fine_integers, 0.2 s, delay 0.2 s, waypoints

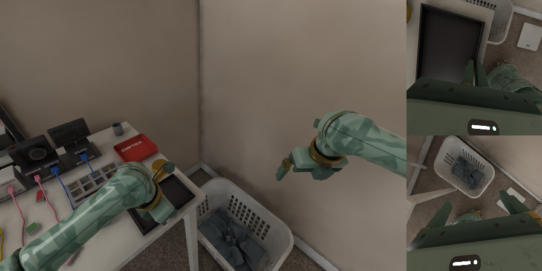R 459 -374 114, 26 -6 -96, -23 -97 0, 110. L 499 -3 20, 18 -31 -93, -88 -47 -1, 6. Base. Camera 184 -21 542, 76 -19 -62, -25 -97 0
45927,-37431,11400,30596,-3634,4223,11000,49934,-271,1964,25074,-14989,4720,585,0,0,0

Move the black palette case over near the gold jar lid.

45937,-37407,11415,30604,-3638,4389,11000,50041,-273,1962,25085,-15006,4748,1985,11,-15,2
